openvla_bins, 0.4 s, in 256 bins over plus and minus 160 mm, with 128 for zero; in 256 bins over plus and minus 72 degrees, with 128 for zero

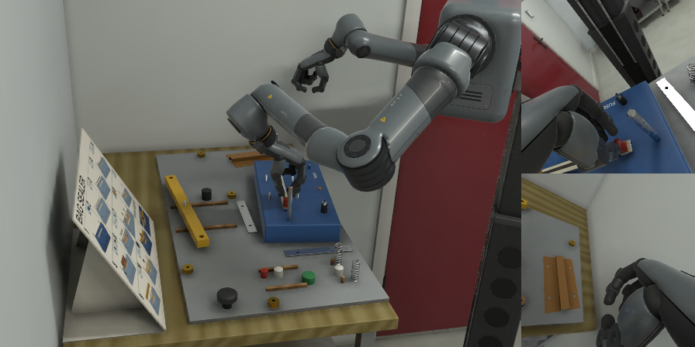R 144 -240 1949, -3 90 43, -94 -17 30, 4, tips 17 32 108, 25 61 109, 6 44 75, -13 40 66. L 63 40 1580, -4 90 44, -94 11 -32, 9, tips 17 -34 124, 25 -60 125, 6 -60 125, -13 -40 66. Base. Camera 840, 3 -90 -44

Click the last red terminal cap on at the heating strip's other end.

128 128 128 128 128 128 10 128 128 128 128 128 128 128 128 128 128 128 128 129 118 122 128 124 126 63 128 133 128 129 122 128 128 122 128 128 128 128 128 128 128
